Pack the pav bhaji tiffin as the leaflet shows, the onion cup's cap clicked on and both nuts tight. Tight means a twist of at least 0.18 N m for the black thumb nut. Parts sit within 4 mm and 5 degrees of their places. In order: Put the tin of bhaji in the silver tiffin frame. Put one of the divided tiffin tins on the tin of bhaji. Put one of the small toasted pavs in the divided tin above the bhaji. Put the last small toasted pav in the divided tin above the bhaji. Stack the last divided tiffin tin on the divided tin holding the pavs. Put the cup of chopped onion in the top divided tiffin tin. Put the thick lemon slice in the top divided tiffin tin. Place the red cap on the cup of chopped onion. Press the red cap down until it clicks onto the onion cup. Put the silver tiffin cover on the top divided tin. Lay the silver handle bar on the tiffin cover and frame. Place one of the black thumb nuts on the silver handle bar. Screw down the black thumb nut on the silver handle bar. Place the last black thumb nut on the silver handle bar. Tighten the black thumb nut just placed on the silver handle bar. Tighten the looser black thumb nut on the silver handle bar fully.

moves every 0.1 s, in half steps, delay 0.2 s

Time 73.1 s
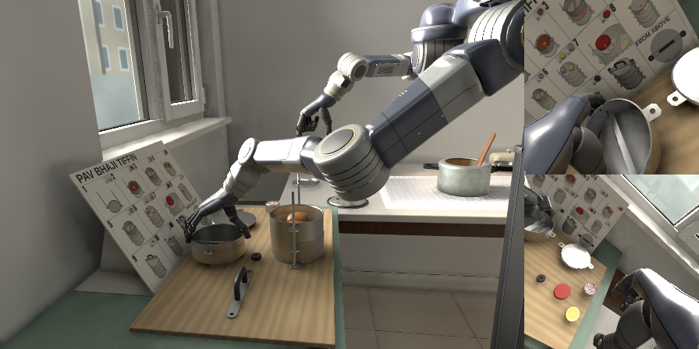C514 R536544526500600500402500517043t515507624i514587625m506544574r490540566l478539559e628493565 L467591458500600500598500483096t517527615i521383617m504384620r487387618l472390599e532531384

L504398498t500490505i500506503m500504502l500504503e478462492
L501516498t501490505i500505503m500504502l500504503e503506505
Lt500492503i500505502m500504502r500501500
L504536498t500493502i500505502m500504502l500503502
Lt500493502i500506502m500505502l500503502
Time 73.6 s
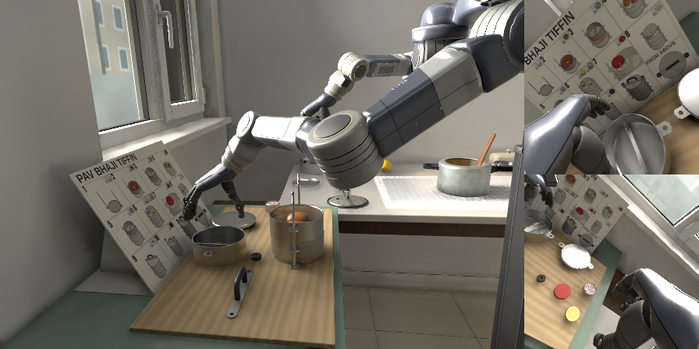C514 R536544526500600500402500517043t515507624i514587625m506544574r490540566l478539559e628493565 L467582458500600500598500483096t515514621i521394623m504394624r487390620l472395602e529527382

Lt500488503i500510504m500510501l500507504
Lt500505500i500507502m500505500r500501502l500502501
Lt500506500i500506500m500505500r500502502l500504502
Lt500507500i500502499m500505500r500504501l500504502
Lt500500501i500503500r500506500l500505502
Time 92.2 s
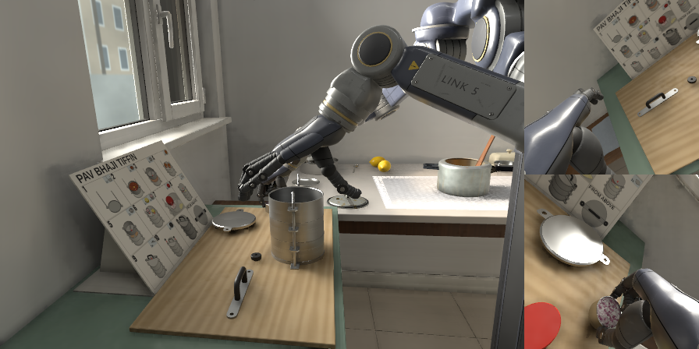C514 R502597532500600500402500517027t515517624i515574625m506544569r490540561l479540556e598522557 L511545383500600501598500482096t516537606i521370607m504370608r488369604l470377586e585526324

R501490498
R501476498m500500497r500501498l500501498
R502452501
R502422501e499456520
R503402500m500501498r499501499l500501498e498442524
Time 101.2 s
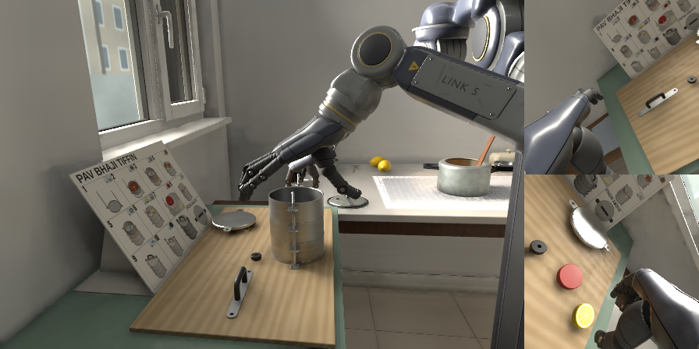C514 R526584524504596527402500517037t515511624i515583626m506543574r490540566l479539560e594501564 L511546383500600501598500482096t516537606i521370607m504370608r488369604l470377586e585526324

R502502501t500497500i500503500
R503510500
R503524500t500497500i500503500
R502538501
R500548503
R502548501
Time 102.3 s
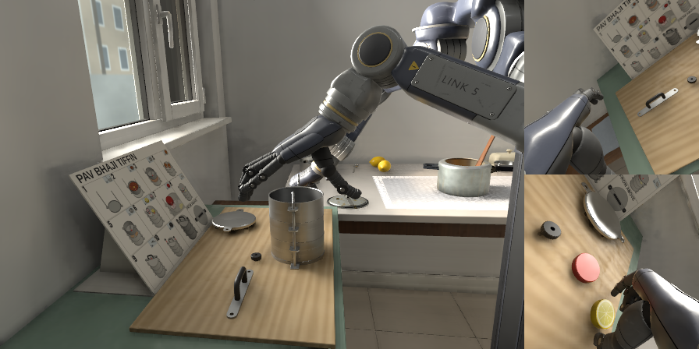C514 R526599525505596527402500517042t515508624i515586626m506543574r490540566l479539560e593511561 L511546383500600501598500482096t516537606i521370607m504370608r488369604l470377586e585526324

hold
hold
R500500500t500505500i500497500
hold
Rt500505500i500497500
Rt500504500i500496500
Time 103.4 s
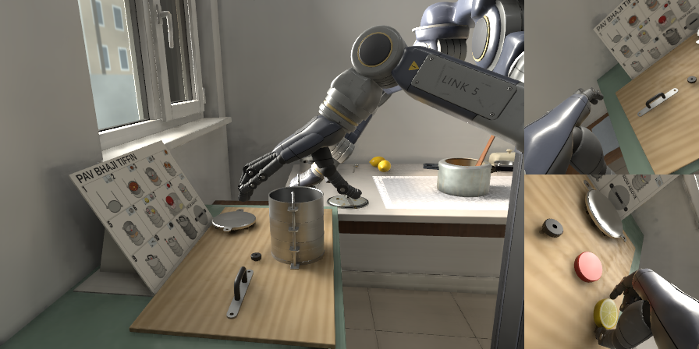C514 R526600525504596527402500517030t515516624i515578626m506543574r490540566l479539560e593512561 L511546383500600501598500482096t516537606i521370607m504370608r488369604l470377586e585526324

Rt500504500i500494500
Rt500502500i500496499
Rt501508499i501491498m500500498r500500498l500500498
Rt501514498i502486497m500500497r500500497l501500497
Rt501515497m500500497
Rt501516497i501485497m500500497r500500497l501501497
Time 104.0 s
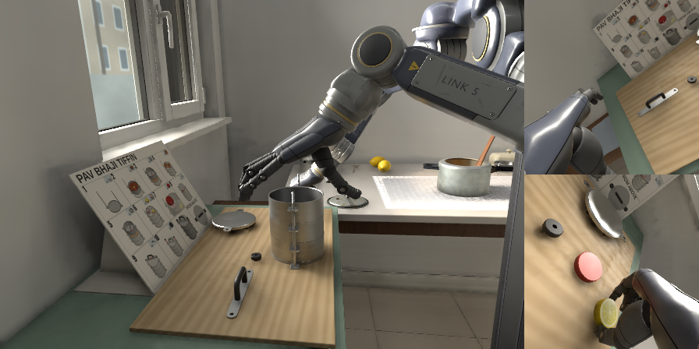C514 R526600525504596527402500517026t515518625i515574625m506543573r490540565l478539558e593512561 L511546383500600501598500482096t516537606i521370607m504370608r488369604l470377586e585526324

Ri501485497m500500497r500500497
Rm500500497l500500498
Rm500500497r500500497l500500498
hold
R503490500m500500497r500501497l500501498
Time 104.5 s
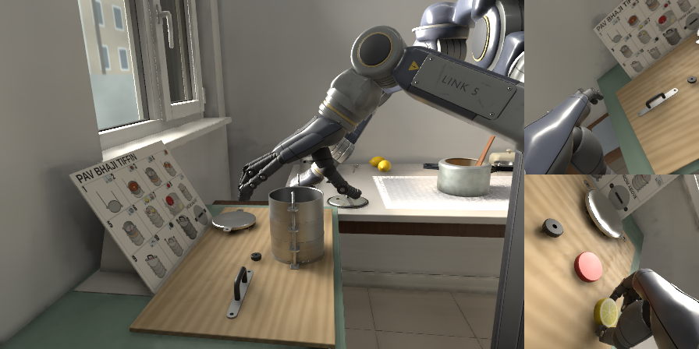C514 R526600525504596527402500517025t515519624i514573625m506543568r490540561l479540555e593512561 L511546383500600501598500482096t516537606i521370607m504370608r488369604l470377586e585526324

R503474500
R502448501
R500418500m500501498r499501499l500501499e500446516
R503398500e500430516
R504392498e503426513
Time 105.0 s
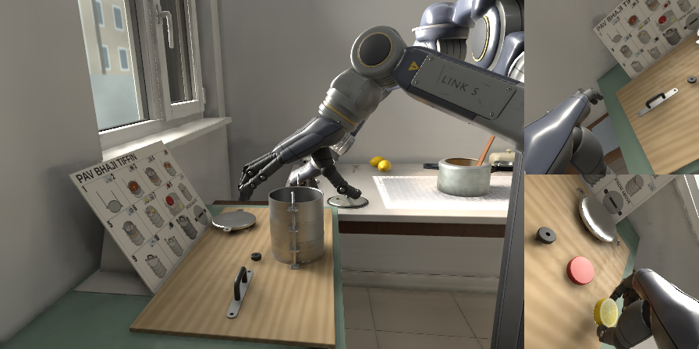C514 R526589525504596527402499517025t515519624i514573625m506544564r490541557l479541552e594505563 L511546383500600501598500482096t516537606i521370607m504370608r488369604l470377586e585526324

R502394494m500501499r500501499l500500499e501428508
R499394486e495430503 Le496502502
R497398469e480440496 Le497500500
R495408449e457452486
R491426428e432468478
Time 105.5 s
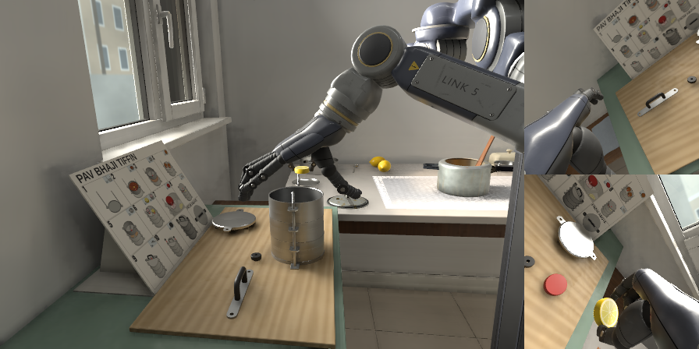C514 R526560522504596527402499517025t515519624i514573625m506545562r490542556l478542551e593486565 L511545383500600501598500482096t516537606i521370607m504370608r488369604l470377586e585526325

R488446410e405488461
R486466401e389500446
R483484394e385510435
R483494391e388518419
R486498391e397518408
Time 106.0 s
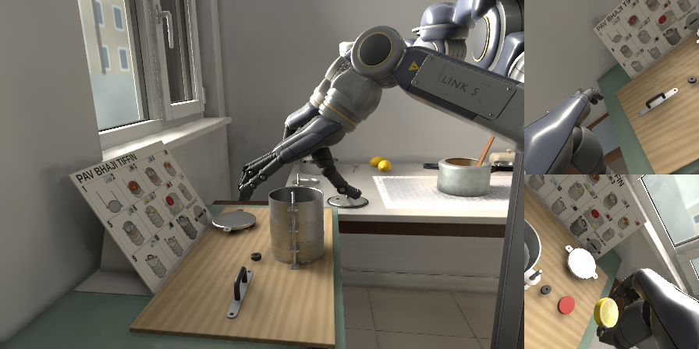C514 R523548501504596528402499517025t515519624i514573625m506545562r490542556l478542551e575482557 L511546383500600501598500482096t516537606i521370607m504370608r488369604l470377586e585526324

R486502393e411514404
R486508393e423518401
R489528406e442528406
R491556428e459536423
R494566457
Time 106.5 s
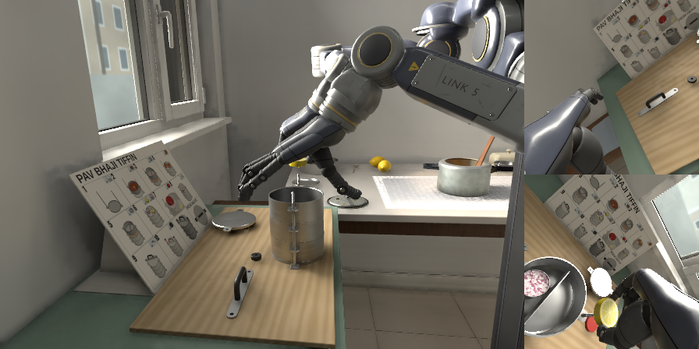C514 R518549471505596528402500517025t515519624i514573625m506545562r490542556l478542551e548487533 L511546383500600501598500482096t516537606i521370607m504370608r488369604l470377586e585526324

R500556482
R501534498
hold
R503500503
hold
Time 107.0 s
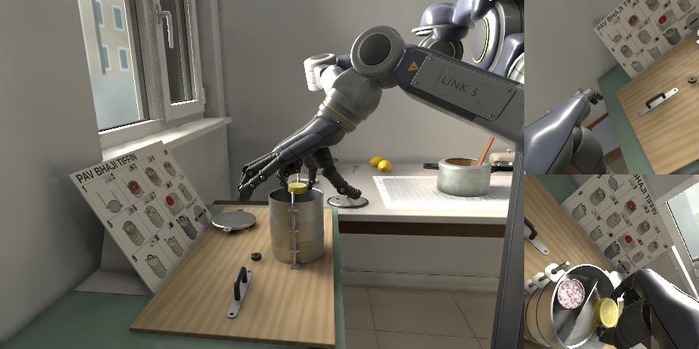C514 R517562463505596528402500517025t515519624i514573625m506545562r490542556l478542551e543496521 L511546383500600501598500482096t516537606i521370607m504370608r488369604l470377586e585526324

hold
R502510501t500515497r500501500
R502522504
R503530505
R505534504
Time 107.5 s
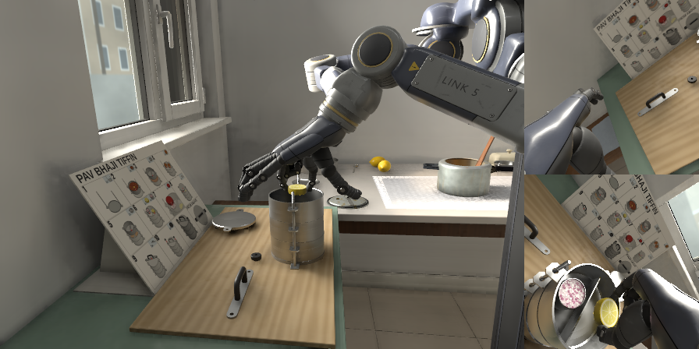C514 R517565463504596528402500517025t514519624i514573625m506545562r490543556l478542551e543497521 L511546383500600501598500482096t516537606i521370607m504370608r488369604l470377586e585526324

R503532503e501514493
R502526501e499506494
R502520501
R503518503
hold
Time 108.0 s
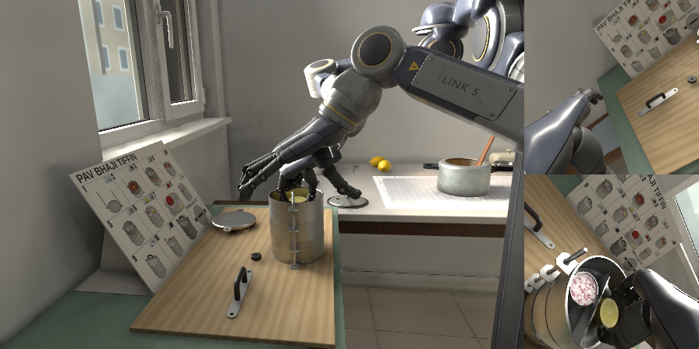C514 R517573463504596528402500517025t514519624i514573625m506545562r490543556l478542551e543500520 L511546383500600501598500482096t516537606i521370607m504370608r488369604l470377586e585526325

R502502501
hold
hold
Rt501511498i502489498
Rt500504500i500496500
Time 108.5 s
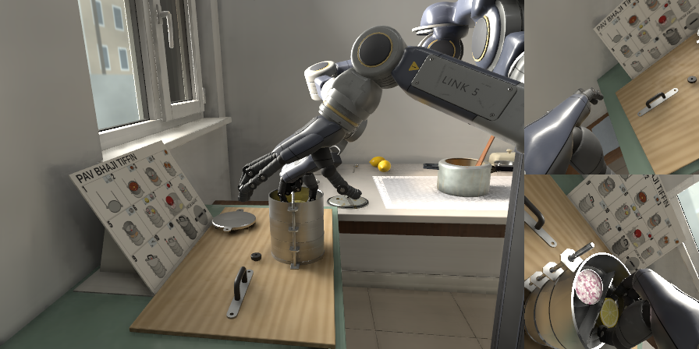C514 R517574463504596528402500517025t514519624i514573625m506545562r490543556l478542551e543501520 L511546383500600501598500482096t516537606i521370607m504370608r488369604l470377586e585526325

Rt500499500i500501500
Rt500498500i500502500
Rt500497500i500503500
Rt500496500i500504500
Rt501493500i500507500m500499505r500498503l500499504
Rt501495500m500498507r500499503l500499503
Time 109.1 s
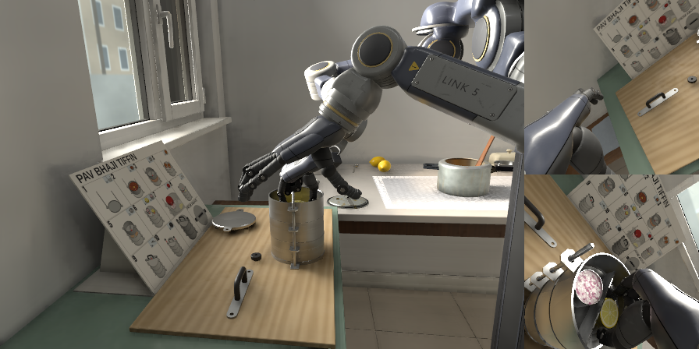C514 R517574463504596528402500517031t514515624i514577626m506545562r490543556l478542551e543501520 L511546383500600501598500482096t516537606i521370607m504370608r488369604l470377586e585526325

Rm500499508r500498507l501498506
Rm500500506r500500504l501500503
Rm500500505r500500504l500500503
Rr500500502l500500502
R502496501r500500502
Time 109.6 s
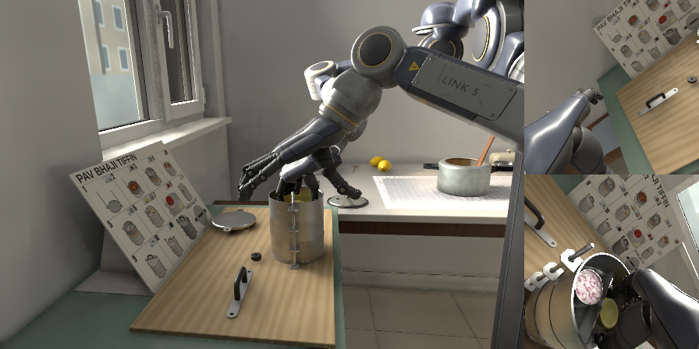C514 R517574463504596528402500517038t515510624i515583625m506544572r490541563l478540557e543501520 L511546383500600501598500482096t516537606i521370607m504370608r488369604l470377586e585526325

R502482501
R502464504r500499501l501500501
R503438515499500502500r500499501
R502422533494500501500e516454547
R497434564489500501500r500500501e540452581
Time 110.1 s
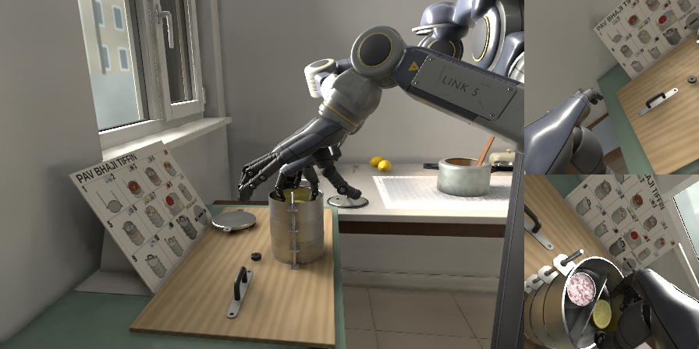C514 R517566464504596527402499517038t515510624i515583625m506543574r490541565l479540559e544498522 L511546383500600501598500482096t516537606i521370607m504370608r488369604l470377586e586526325

R494460593486500501500e568470610
R493482607482500503500e595484621
R493496610482500503500e608486611
R494510609482500503500e618496596
R493526603482500503500e619508579
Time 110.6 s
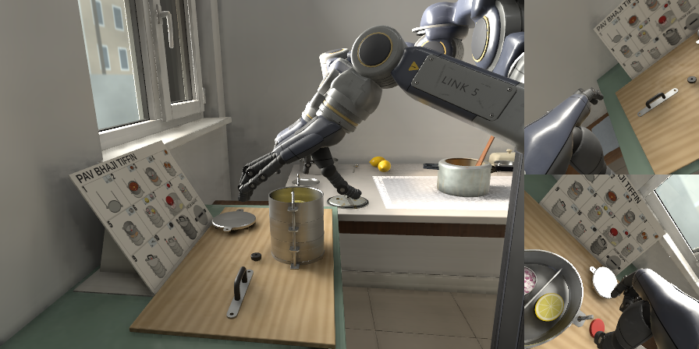C514 R515557484502599515402500517038t515510624i515583625m506543574r490540566l479540559e557490544 L511545383500600501598500482096t516537606i521370607m504370608r488369604l470377586e585526325

R492550589485500503500e598526551
R493572572489500504500e571536530
R498588547493500502500
R500592526496500502500
R500572510
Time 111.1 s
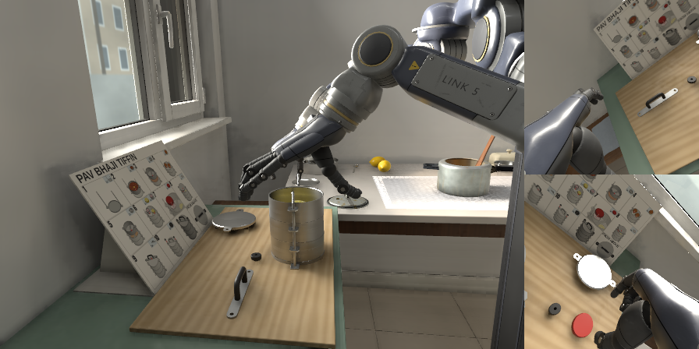C514 R512572509500600501401500517038t515510624i515583625m506543574r490541566l479540559e586497562 L511545383500600501598500482096t516537606i521370607m504370608r488369604l470377586e585526324

R503546503
R503520500500500500500
hold
hold
R502510501t500496500i500505500
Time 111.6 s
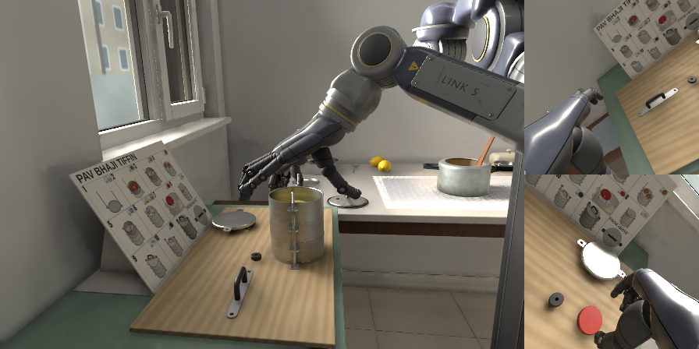C514 R512584510500600500401500517038t515510624i515583625m506543574r490541566l479540559e588505561 L511546383500600501598500482096t516537606i521370607m504370608r488369604l470377586e585526324

R502526501t500495500i500506500e497514495
R502542501e496524492
R502550501e499534489
R502548501e500532490
R503540500
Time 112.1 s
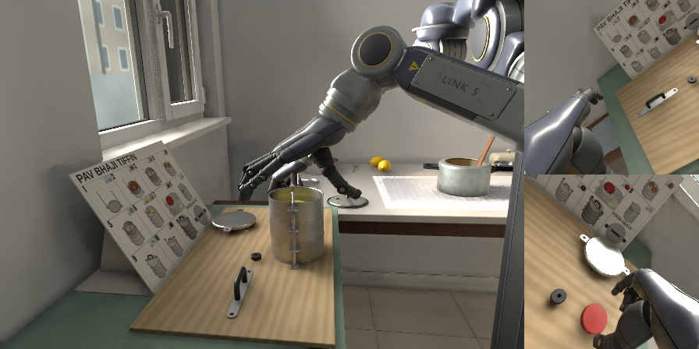C514 R512592510500600500401500517046t515505624i515589625m506543574r490541566l479540559e588510560 L511546383500600501598500482096t516537606i521370607m504370608r488369604l470377586e585526325

R503532500
R503526500
R502514501
hold
hold
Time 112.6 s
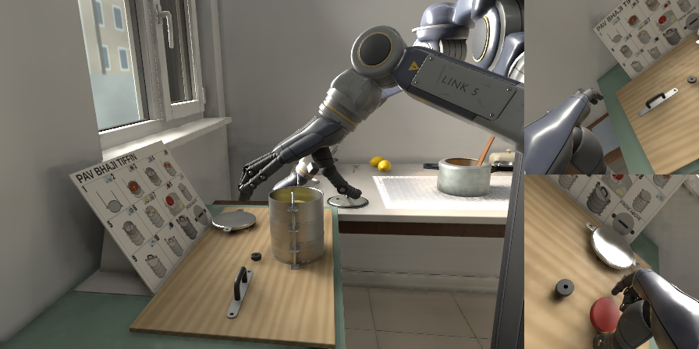C514 R512600510500600500401500517046t515505624i515589625m506543574r490541566l479540559e588516558 L511546383500600501598500482096t516537606i521370607m504370608r488369604l470377586e585526324

Rt500504500i500496500
Rt500505500
Rt500505500i500496500
Rt500504500i500495500
Rt500504500
Ri500495500
Rt500503500i500495500
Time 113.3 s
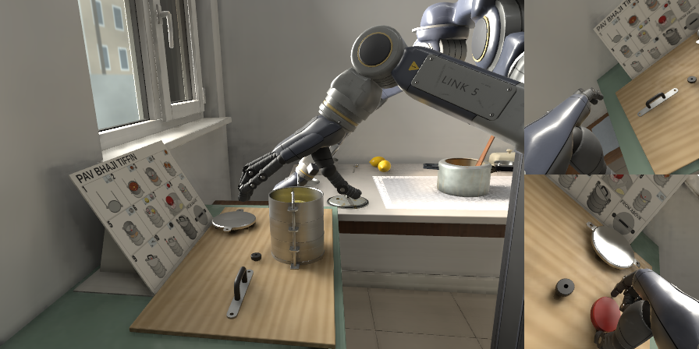C514 R512600510500600500401500517037t515511624i515582625m506543574r490541566l479540559e588516558 L511546383500600501598500482096t516537606i521370607m504370608r488369604l470377586e585526324

Rt500503500i500495500
Rt501502500i501497500
Rt501508499i501493499m500500498r500500498l500500499
Rt501513498i502487498m500500497r500500497l500500497
Rt500514498i501486498m500500497
Rt500516498i501485498m500500497r500500497
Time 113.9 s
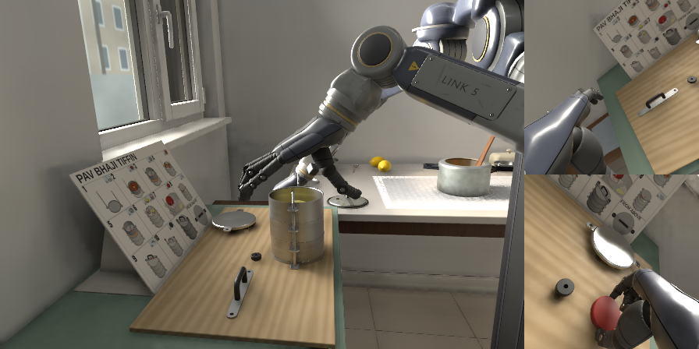C514 R512600510500600500401500517032t515514624i515578625m506543572r490540564l479540558e588516558 L511546383500600501598500482096t516537606i521370607m504370608r488369604l470377586e585526324

Rm500500497r500500497l501501498
Rt501515498m500500497l501501498
Rm500500497r500500497l500501498
hold
R503496500m500500497r500501497l500500498
R502482501
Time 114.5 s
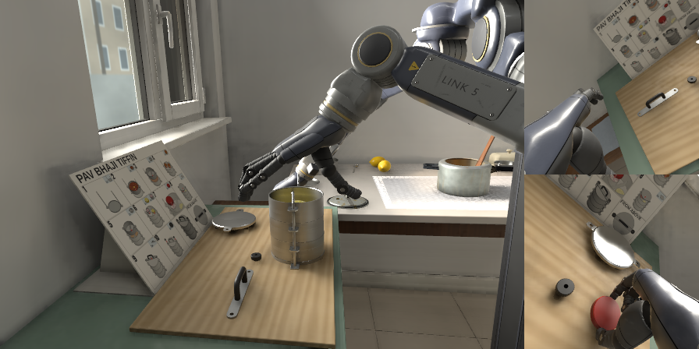C514 R512600510500600500401500517031t514514624i515578625m506544567r490540560l479541554e588516558 L511546383500600501598500482096t516537606i521370607m504370608r488369604l470377586e585526324

R500464500m500501497r500501498l500501498
R501434498e493452515
R503408500r499501499e492436516
R503396500e496428517
R503394497e497428513
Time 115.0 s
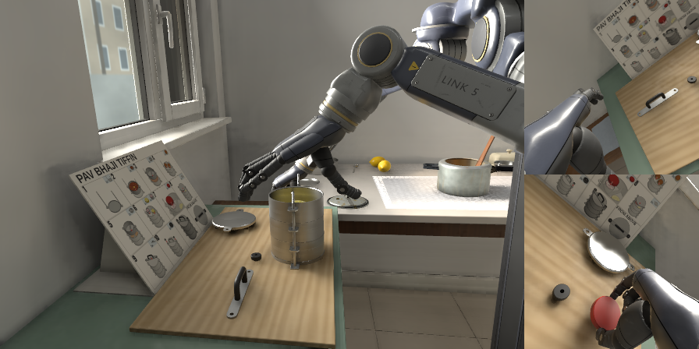C514 R512589510499600500401499517032t514514624i515578625m506544563r490542557l478542552e588507561 L511546383500600501598500482096t516537606i521370607m504370608r488369604l470377586e585526325

R502392491e495428509
R502394481e489428504
R503404461e473442496
R504414441e459450484
R503434420e434466470
